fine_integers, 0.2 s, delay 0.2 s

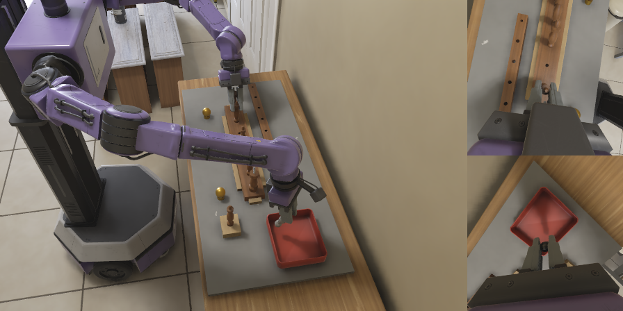R 644 -464 125, 15 -9 -99, -52 -86 0, 17. L 530 -23 97, 7 -47 -88, -99 -13 -1, 17. Base. Camera 487 -1022 988, 2 66 -75, 100 -3 0
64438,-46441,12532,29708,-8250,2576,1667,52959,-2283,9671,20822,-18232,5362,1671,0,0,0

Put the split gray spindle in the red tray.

66288,-47412,8286,29377,-8075,3810,0,52904,-2277,8748,20882,-18251,5165,0,-2,0,4
